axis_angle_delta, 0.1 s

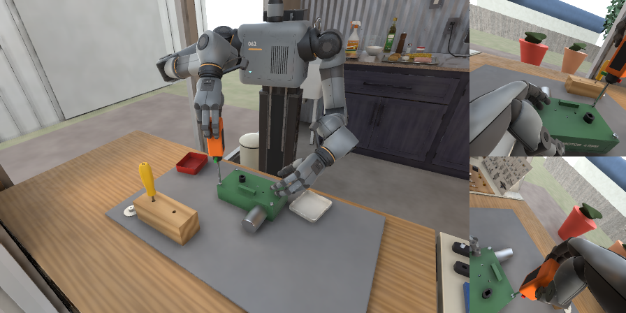R 617 9 261, 0 -2 -100, 96 27 -1, 36, tips 17 20 124, 26 72 124, 6 72 125, -14 42 57. L 553 183 86, 8 -79 -61, -100 -9 -1, 71, tips 17 -3 123, 28 -91 125, 6 -91 125, -13 -41 67. Camera 1143 325 548, -76 -38 -53, -42 91 -4

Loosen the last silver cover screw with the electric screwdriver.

right position: 3.2 -1.0 1.1; rotation: 0.00 0.00 -1.00 5.8; gripper: 2.1; thumb: 0.3 3.1 -0.9; index: -0.1 -1.5 -0.4; middle: 0.0 -1.6 -0.5; ring: 0.0 -0.1 0.0
left position: 0.1 -0.2 1.9; rotation: 0.94 0.30 -0.16 1.5; gripper: 4.9; thumb: 0.0 -1.3 0.0; index: -0.1 1.2 0.0; middle: 0.0 1.2 0.0; ring: 0.0 0.0 0.0
